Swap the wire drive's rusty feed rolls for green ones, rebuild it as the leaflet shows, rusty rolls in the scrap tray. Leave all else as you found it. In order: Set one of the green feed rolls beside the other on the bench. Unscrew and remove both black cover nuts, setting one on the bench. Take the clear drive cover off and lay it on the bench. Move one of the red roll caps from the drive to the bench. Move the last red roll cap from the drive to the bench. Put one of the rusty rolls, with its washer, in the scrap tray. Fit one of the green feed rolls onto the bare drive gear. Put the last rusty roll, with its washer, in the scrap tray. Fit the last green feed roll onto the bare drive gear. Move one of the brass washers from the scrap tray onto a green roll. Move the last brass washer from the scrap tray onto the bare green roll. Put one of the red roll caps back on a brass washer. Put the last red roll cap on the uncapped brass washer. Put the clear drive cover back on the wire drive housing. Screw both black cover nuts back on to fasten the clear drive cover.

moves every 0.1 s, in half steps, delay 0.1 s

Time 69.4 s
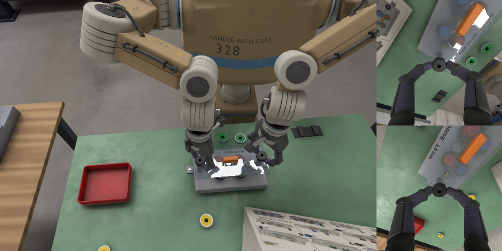C555 R503657328500600501563500422025t500479646i500521647e459568354 L548657330500600500437500578025t500521646i500479646e592560356

R501496504500394500500e513480506 L502496502500394500500
R501496504500388500500 L502496502498390500500
R500496502498390500500 L502496502498390500500
R500496502500392500500 L501496504500392500500
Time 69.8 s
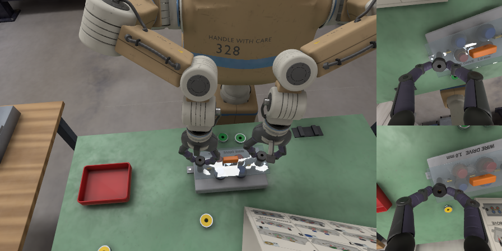C555 R503657328500600501599500489025t500479646i500521647e461564355 L548657330500600500401500511025t500521646i500479646e594564353

R501496504500392500500e515482506 L502496502500392500500
R501496504500392500500 L502496502500392500500
R499496504500390500500 L501496504500390500500e499516494
R499496504500388500500 L501496504500390500500
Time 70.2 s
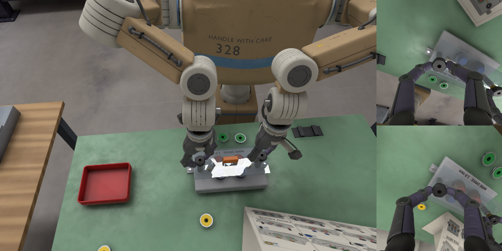C555 R503657328500600501577499564025t500479646i500521647e463560357 L548657330499600500424500436025t500521646i500479646e596569350

R499496504500392500500e506496501 L502496502500392498500e496502501
R499496504500392500500 L502496502500392498500e492498503
R499496504500392500500e502504498 L502496502500392500500e496500499
R499496504500392500500 L502496502500392500500e500500500
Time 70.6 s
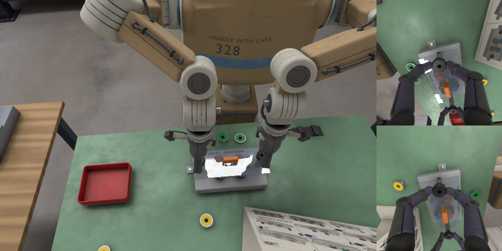C555 R503657328500600501507499600025t500479646i500521647e465558358 L548657330500600500493500400025t500521646i500480646e596570350

R499496504500390500500e498506498 L502496502500388500500e498502500
R499496504498392500500 L501496504500390500500e498502500
R499496504500390500500e498506498 L501496504500390500500e498502500
R500496502500390500500 L502496502500390500500e498502500
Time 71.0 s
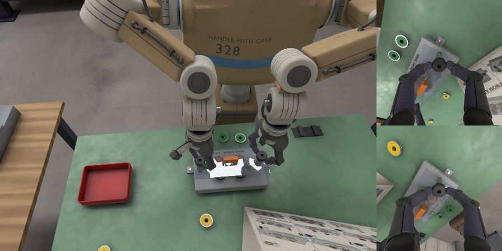C555 R503657328500600500432500573025t500479646i500520647e465558358 L548657330500600500569500427025t500521646i500480646e596570350

R500496502500392500500e501506496 L502496502500392500500e498500500
R499496504500390500500 L501496504500392500500e498502500
R500498502500388500500e501506496 L501498504500390500500e498502500
R500498502500390500500 L502498502500390500500e498504500
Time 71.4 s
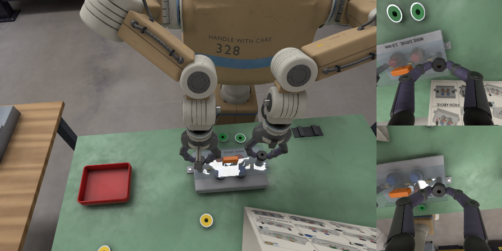C555 R503657328500600500400500500025t500479646i500520647e465558358 L548657331500600500600500499025t500521646i500479646e596569350

R500498502500392500500e501506496 L502496502500390500500e498502500
R502496502500392500500 L501496504500390500500e498502500
R502496502500390500500 L502498502500390500500e500504498
R501496504500398500500 L502498502500400500500
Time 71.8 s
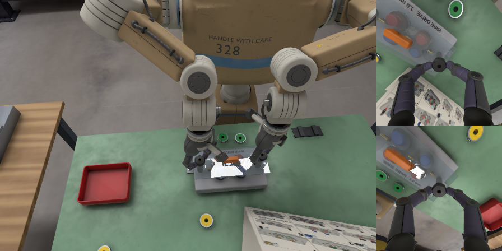C555 R503657328500600501431500428025t500479646i500520647e465558358 L548657330500600500569500572025t500521646i500479646e596569350

R502492502500436500500 L502492502500436500500
R500488502500478500500 L502490502500476500500
L502490502
hold
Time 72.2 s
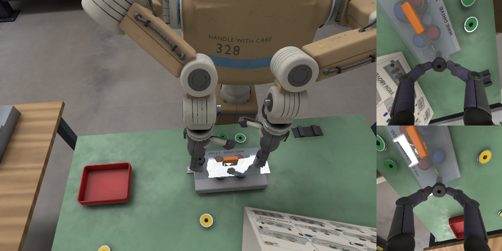C555 R503656328500600500463500407025t500479646i500520647e467555360 L548656330500600501536499593025t500521646i500479646e596571349

hold
L502498502
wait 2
L501498504
L501500504
hold
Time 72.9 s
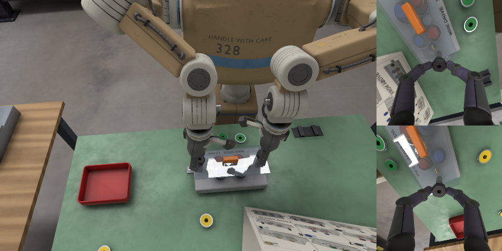C555 R503656328500600501463500407025t500479646i500520647e466555360 L548656331500600500536499593025t500521646i500479646e596571350

hold
hold
R502488502 L502488502
R502480502 L502478502
R502478502 L502476502i500523491e499482508
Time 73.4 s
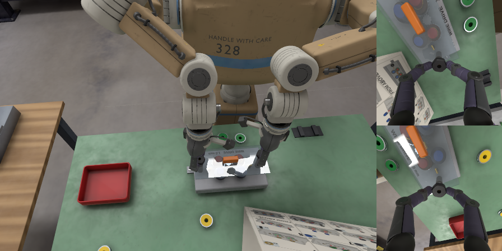C555 R503655328500600501463500407025t500479646i500520647e466555360 L548655331500600501536499593025t500521646i500480646e596570350

R501482504 L501480504e499482508
R501488504 Le499488506
R502494502
Rt500517493i500476490
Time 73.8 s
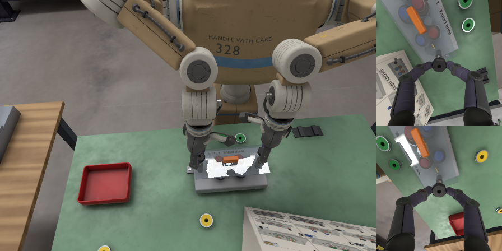C555 R503652328500600500463500407025t500479646i500520647e466553361 L548652331500600500536500593025t500521646i500479646e596567351

hold
hold
hold
R497496506500512500500 L515496506500502502500
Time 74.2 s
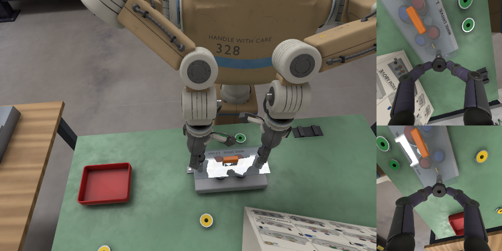C555 R503652328500600501463500407025t500479646i500520647e466553361 L548652331500600501536499593025t500521646i500479646e596567351

R491496509500528500500 L533496509500504502500
R484498516500552500500 L551498513500506500500
R476498523500574500500 L564498517500508498500
R472498526500586500500 L568498520500510500500
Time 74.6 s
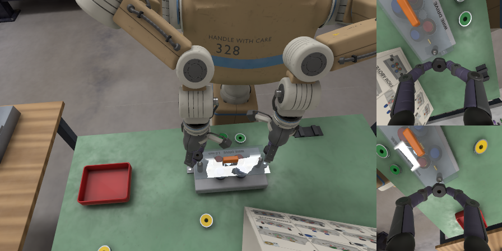C555 R501652329500600501444500417025t500479646i500520647e463553362 L554652332500600500539500592025t500521646i500479646e603566350

R472498528500592500500 L568498520500508500500
R472504526500594502500 L568504520500508500500
R474512523500592502500 L564510517502508498500e556500504
R477520521502596500500 L560522517502508498500
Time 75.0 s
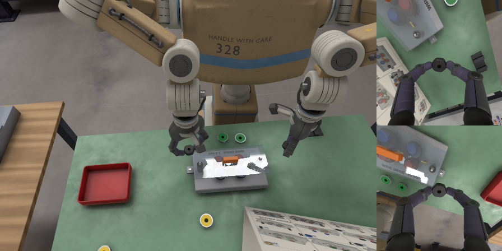C555 R494652335500600500405500469025t500479646i500520647e454555362 L568652336499600499545501589025t500521646i500479646e618566350

R481526517502592500500e481524491 L547530513500508500500
R486532512500592502500e490526488 L529530510500506500500
R492534511500592502500e490530486 L513524506500504498500
R493536509500594500500e490534486
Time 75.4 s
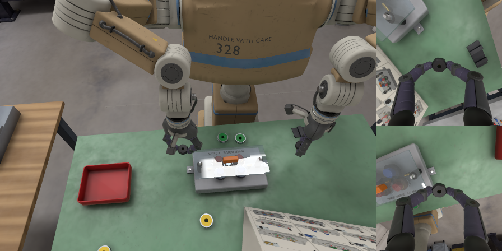C555 R490658338500600501407500538025t500479646i500520647e449561361 L578658338499600500550500587025t500521646i500479646e627568350

R493534507498592500500 L500500502
R495536505498594502500 L500498502
R499536504500592502500
R501534504500586500500
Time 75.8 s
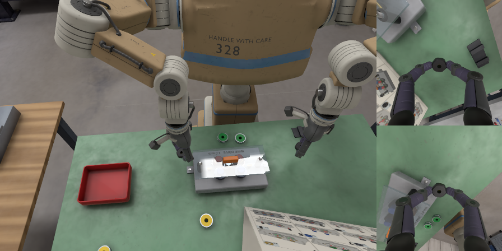C555 R489666339500600500454500589025t500479646i500520647e447568358 L579660338500600500551500586025t500521646i500479646e627569349

R499528504500576500500
R499524504500558500500e499522492
R500520502498538500500e505518493
R500518502498518500500e503514494
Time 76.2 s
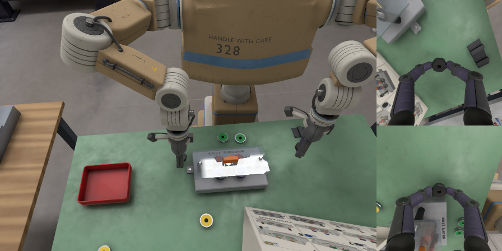C555 R489674339500600501507499600025t500479646i500520647e446575356 L579660338500600500551500586025t500521646i500479646e627569349

R502516502
R502508502
hold
hold
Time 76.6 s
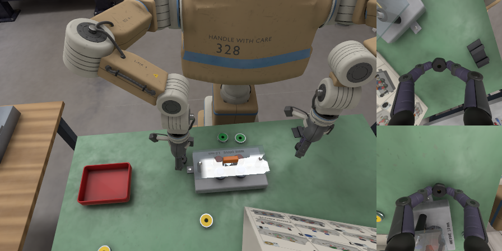C555 R489677339500600500515500599025t500479646i500520647e447577355 L579660338500600500551500586025t500521646i500479646e627569349

Rt500513495i500482493
Rt500504499i500494499
Rt500499500i500501500
Rt500497500i500503500
Rt500495500i500504500
R500496502t500492500i500508500
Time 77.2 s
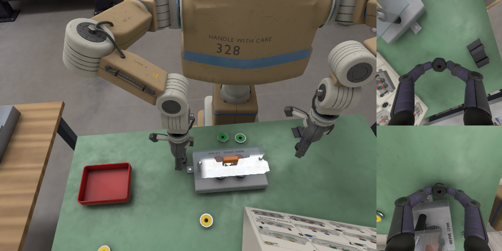C555 R489677339500600500515500599030t500476646i500523647e446577355 L579660338500600500551500586025t500521646i500479646e627569349

R500484502t500494500i500506500
R502468502t500502500i500499500
R504446503500498500500t500508499i500489498
R508428501500494500500t500504500i500495500
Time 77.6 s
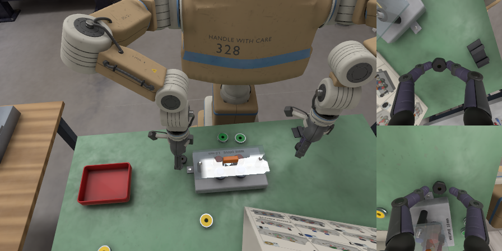C555 R489673339500600500515500599038t500472646i500527647e446575356 L579660338500600500551500586025t500521646i500479646e627569349

R521414497500492500500t500502500i500496499 Lt500483493i500522492
R540408492502488500500t500508498i500489497
R565424485502486502500t500503499i500495499
R586446478500486502500t500509497i500487496e586466490
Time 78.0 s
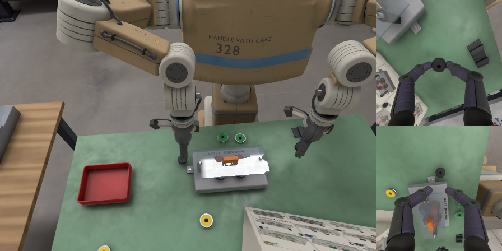C555 R495655337500600500508500600021t500480645i500517645e448564359 L579660338500600500551500586025t500520645i500479647e627569349

R601470474500488500500t500497502i500506502e599484486
R605490475500488500500t500496502
R592502479500488500500
R575506483500490498500 Lt500485494i500524491
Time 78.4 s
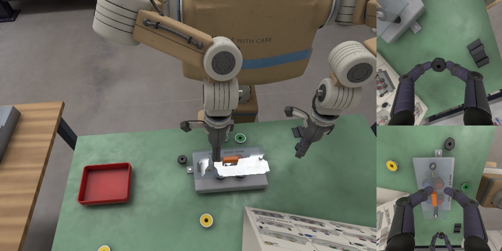C555 R516650332499600501498499600024t500479646i500519646e468560357 L579660338500600500551500586025t500520645i500479647e627569349

R548508491498494498500
R525508496
R510506499
hold
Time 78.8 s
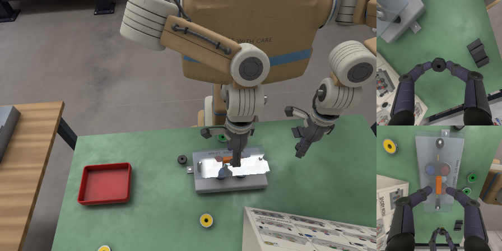C555 R526652329500600501494499600027t500477646i500521647e480563355 L579660338500600500551500586025t500520645i500479647e627569349

hold
hold
R497496504500498500500
R498498502
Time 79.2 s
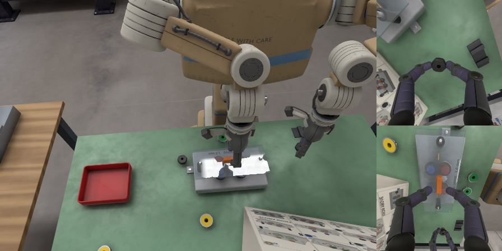C555 R526652329500600500494500600027t500477646i500521647e481563355 L579660338500600500551500586025t500520645i500479647e627569349

R498506502
R497516504
R497520504
R497522504
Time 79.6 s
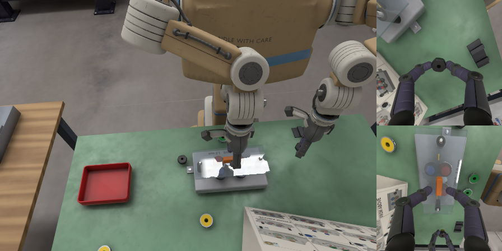C555 R526655329500600501494499600027t500477646i500521647e481564355 L579660338500600500551500586025t500520645i500479647e627569349

R500520502
R500512502t500506500i500495500
hold
Rt500506500i500495500
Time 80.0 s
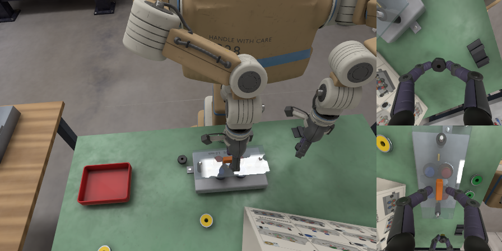C555 R526659329500600501494499600023t500480646i500520647e481567354 L579660338500600500551500586025t500520645i500479647e627569349

Rt500506500i500495500
Rt500506500i500495500
Rt500506500i500495500
Rt500501500i500499500
